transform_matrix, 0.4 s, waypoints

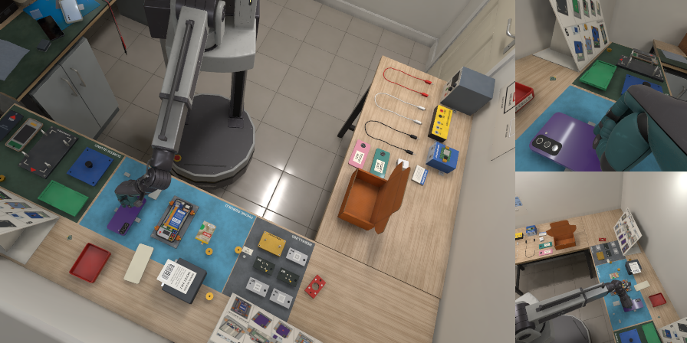R 678 -241 64, 38 -17 -91, -40 -92 0, 0, tips 21 45 83, 17 54 120, 6 37 88, -9 31 78, -19 32 71. Base. Camera 1043 123 1272, -40 10 -91, 0 99 11
matrix: 0.833 -0.403 0.379 0.678 -0.366 -0.915 -0.168 -0.241 0.414 0.002 -0.910 0.064; gripper: 0.000; thumb: 0.021 0.045 0.083; index: 0.017 0.054 0.120; middle: 0.006 0.037 0.088; ring: -0.009 0.031 0.078; little: -0.019 0.032 0.071
base: 0.000 0.000 0.000

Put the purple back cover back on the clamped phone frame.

gripper: 0.063; thumb: 0.016 -0.007 0.123; index: 0.016 0.104 0.119; middle: 0.006 0.036 0.087; ring: -0.008 0.031 0.078
